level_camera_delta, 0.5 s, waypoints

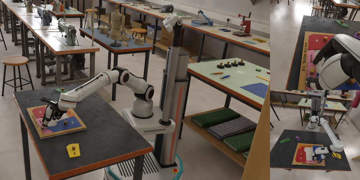R -453 871 1422, -46 89 -5, -21 -6 98, 25, tips 21 34 177, 22 99 178, 9 62 101, -14 58 90, -31 56 81. Base. Camera 1711, 3 40 92, 100 -8 0

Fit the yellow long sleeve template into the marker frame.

R501499501500501500501t500499500i500501500m500500505r500499504l500499504 B500500500
